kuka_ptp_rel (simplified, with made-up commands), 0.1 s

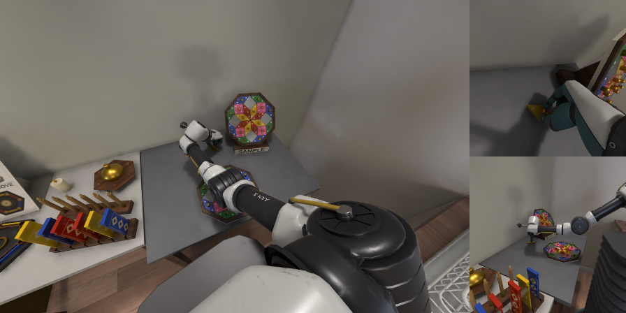R joints 48 -3 40 -40 -72 75, 644 -291 807, 1 -3 -100, 42 -91 3, 1, tips 15 34 124, 17 57 126, 6 44 69, -10 40 61, -21 40 55. Torso joints 338. Base. Camera 79 -46 1435, 53 -37 -76, -55 -84 2

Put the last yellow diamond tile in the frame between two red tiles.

PTP_REL {A1 -0.06, A2 -0.05, A3 1.39, A4 0.21, A5 -1.05, A6 -0.86}
GRIP(0.0)
SET_middle({middle_x 0.0, middle_y 0.1, middle_z -2.8})
SET_ring({ring_x 0.1, ring_y 0.0, ring_z -1.8})
SET_little({little_x -0.4, little_y 1.2, little_z -1.3})
